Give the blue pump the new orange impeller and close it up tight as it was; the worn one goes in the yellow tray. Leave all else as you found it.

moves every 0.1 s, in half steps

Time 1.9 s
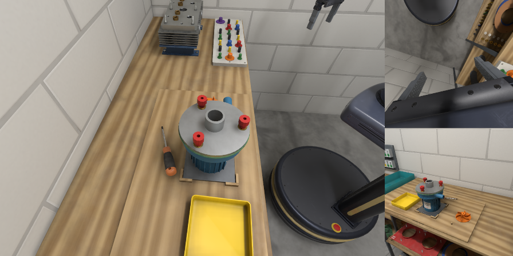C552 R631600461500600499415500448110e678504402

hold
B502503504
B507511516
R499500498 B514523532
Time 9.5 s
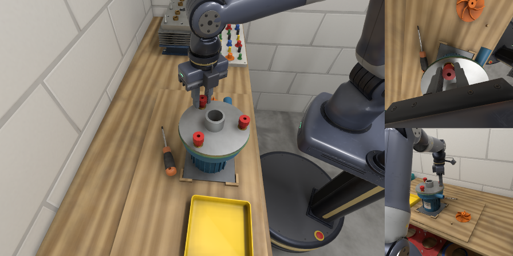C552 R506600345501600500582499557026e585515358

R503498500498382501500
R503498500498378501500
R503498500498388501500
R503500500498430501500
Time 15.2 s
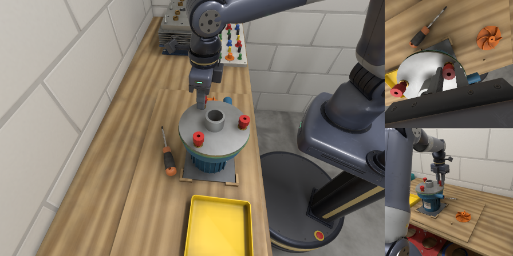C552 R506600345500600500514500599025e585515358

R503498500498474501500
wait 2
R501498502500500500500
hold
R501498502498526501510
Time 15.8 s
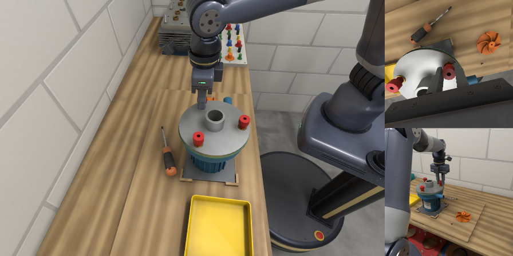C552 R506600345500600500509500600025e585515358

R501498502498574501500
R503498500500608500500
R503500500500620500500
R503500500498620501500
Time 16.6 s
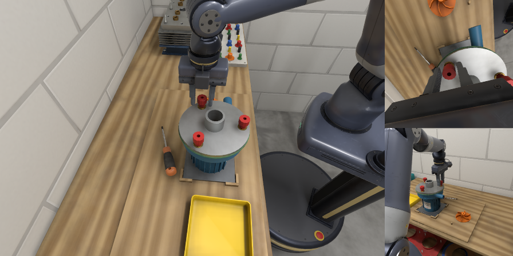C552 R506600345500600500598500479035e585515358

R503498500498622501500
R503498500500620500500
R503500500500622500500
R501500502500620500500
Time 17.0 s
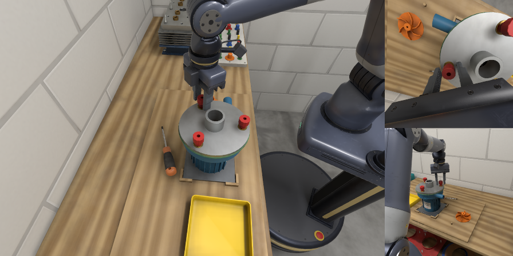C552 R506600345500600500544500410035e586515358

R501498502500620500500
R501498502498620501500
R503498500498620501500
R504498502497620500500
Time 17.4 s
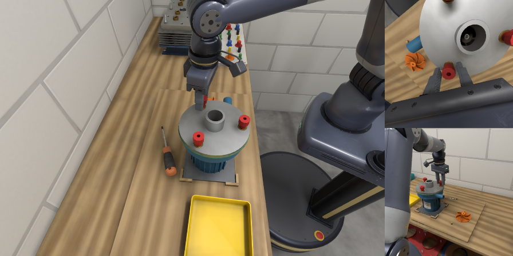C552 R506600345500600500458500409035e586515358

R503498500497620500500
R501498502500622500500
R501498502500620500500
R503500500498620501500
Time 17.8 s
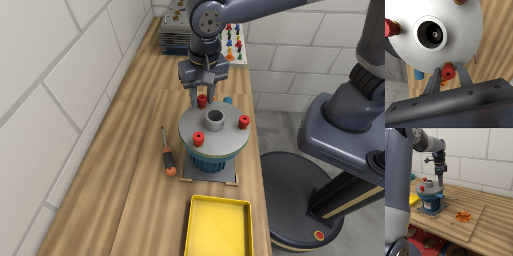C552 R506600345500600500406500465035e585515358

R504498502498622501500
R503498500500620500500
R501498502500620500500
R501500502500566500464
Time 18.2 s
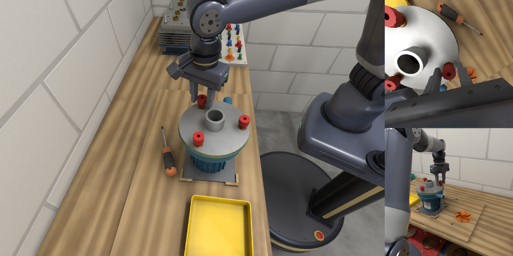C552 R506600345500600500414500552035e586515358

R501498502500474500500
R503498500500404500500
R501498502500380500500
R501498502500378500500
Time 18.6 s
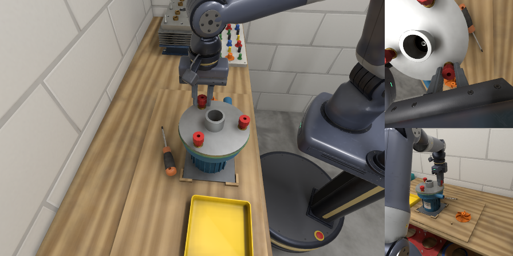C552 R506600345500600500400500507025e586515358

R501498502500378500500
R501498502500380500500
R501498502500378500500
R501498502501380502500
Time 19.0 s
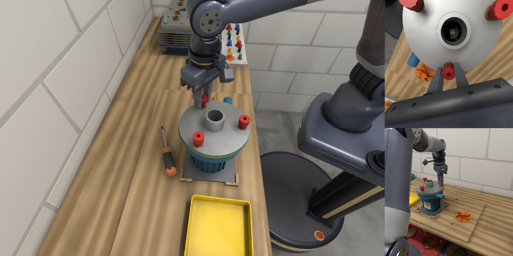C552 R506600345500600500442500419025e586515358

R501498502501378502500
R501498502501380502500
R501498502501380502500
R501498502501380502500
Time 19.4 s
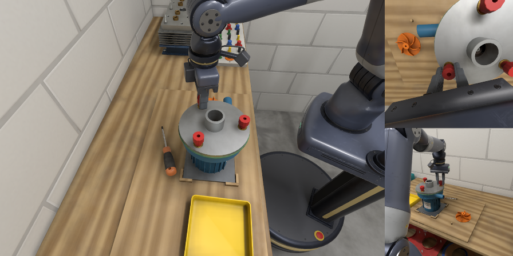C552 R506600345500600500527499404025e586515358

R501498502501380502500
R501498502501382502500
R501498502501378502500
R501498502501376502500
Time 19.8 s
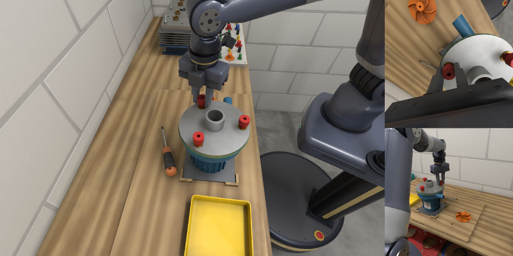C552 R506600345501600500592499461025e585515358

R501498502501380502500
R501498502501382502500
R501498502501380502500
R501498502500378503500
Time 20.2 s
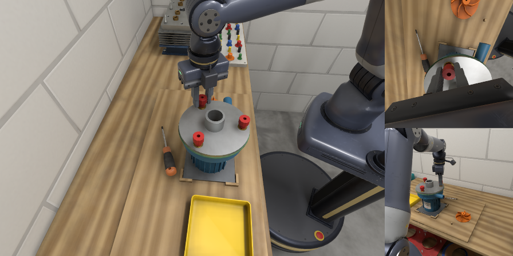C552 R506600345501600500588499547025e585515358

R501498502500380503500
R501498502500378503500
R503498500500378503500
R503498500500408503500
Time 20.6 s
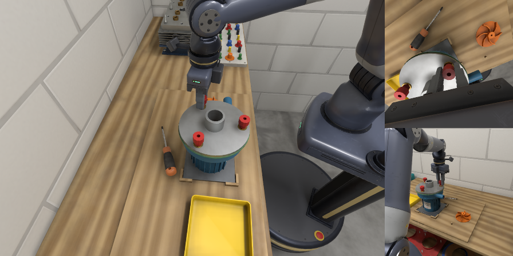C552 R506600345501600500520500598025e585515358

R503498500500454503500
hold
hold
R501498502498550501510
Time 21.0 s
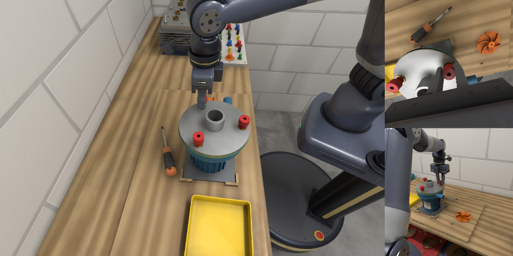C552 R506600345500600500508500600025e586515358

R501498502498600501500
R503498500498618501500
R503498500498618501500
R503498500500622500500
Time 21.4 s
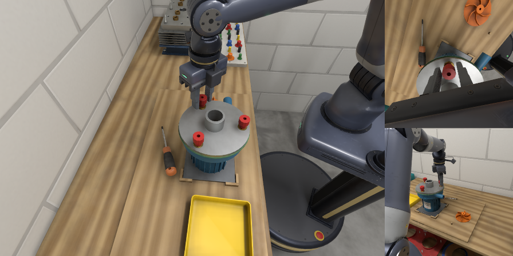C552 R506600345500600500584500554035e586515358

R501498502500622500500
R501498502500620500500
R501498502498620501500
R503500500498622501500
